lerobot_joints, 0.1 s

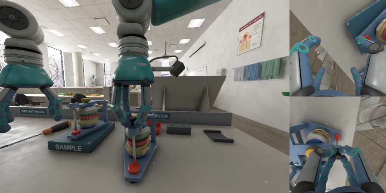R joints 119 30 -95 101 -63 69 140, 372 2 135, 0 1 -100, -59 80 1, 13, tips 0 -11 123, 12 0 123, 0 15 123, -14 0 123. L joints 109 71 -101 114 -71 73 60, 425 257 128, 0 -1 -100, 100 3 0, 96, tips 0 55 123, 54 0 123, 0 -54 123, -55 0 123. Torso joints 392. Base. Camera 170 -6 207, 99 -7 -11, -7 -100 0
{"right_j1.pos": 118.8, "right_j2.pos": 30.4, "right_j3.pos": -95.0, "right_j4.pos": 100.9, "right_j5.pos": -63.2, "right_j6.pos": 69.1, "right_j7.pos": 139.8, "right_grip.pos": 11, "right_thumb_x.pos": 0.0, "right_thumb_y.pos": -11.3, "right_thumb_z.pos": 122.8, "right_index_x.pos": 11.7, "right_index_y.pos": 0.0, "right_index_z.pos": 123.2, "right_middle_x.pos": 0.0, "right_middle_y.pos": 15.4, "right_middle_z.pos": 123.0, "right_ring_x.pos": -14.1, "right_ring_y.pos": 0.0, "right_ring_z.pos": 123.4, "left_j1.pos": 109.3, "left_j2.pos": 71.0, "left_j3.pos": -101.5, "left_j4.pos": 113.7, "left_j5.pos": -70.9, "left_j6.pos": 73.0, "left_j7.pos": 59.7, "left_grip.pos": 76, "left_thumb_x.pos": 0.0, "left_thumb_y.pos": 54.9, "left_thumb_z.pos": 123.1, "left_index_x.pos": 54.2, "left_index_y.pos": 0.0, "left_index_z.pos": 123.0, "left_middle_x.pos": 0.0, "left_middle_y.pos": -54.4, "left_middle_z.pos": 123.1, "left_ring_x.pos": -55.2, "left_ring_y.pos": 0.0, "left_ring_z.pos": 123.3, "t1.pos": 392.2, "forward.pos": 0.0, "left.pos": 0.0, "turn_left.pos": 0.0}

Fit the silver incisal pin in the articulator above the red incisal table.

{"right_j1.pos": 120.2, "right_j2.pos": 31.9, "right_j3.pos": -93.7, "right_j4.pos": 100.9, "right_j5.pos": -61.4, "right_j6.pos": 71.1, "right_j7.pos": 139.1, "right_grip.pos": 21, "right_thumb_x.pos": 0.0, "right_thumb_y.pos": -18.9, "right_thumb_z.pos": 122.2, "right_index_x.pos": 19.2, "right_index_y.pos": 0.0, "right_index_z.pos": 122.3, "right_middle_x.pos": 0.0, "right_middle_y.pos": 21.9, "right_middle_z.pos": 122.4, "right_ring_x.pos": -20.1, "right_ring_y.pos": 0.0, "right_ring_z.pos": 122.8, "left_j1.pos": 109.4, "left_j2.pos": 71.0, "left_j3.pos": -101.4, "left_j4.pos": 113.7, "left_j5.pos": -70.9, "left_j6.pos": 73.0, "left_j7.pos": 59.7, "left_grip.pos": 76, "left_thumb_x.pos": 0.0, "left_thumb_y.pos": 54.9, "left_thumb_z.pos": 123.2, "left_index_x.pos": 54.7, "left_index_y.pos": 0.0, "left_index_z.pos": 122.6, "left_middle_x.pos": 0.0, "left_middle_y.pos": -54.7, "left_middle_z.pos": 123.1, "left_ring_x.pos": -55.6, "left_ring_y.pos": 0.0, "left_ring_z.pos": 123.1, "t1.pos": 392.3, "forward.pos": -0.1, "left.pos": 0.0, "turn_left.pos": 0.0}
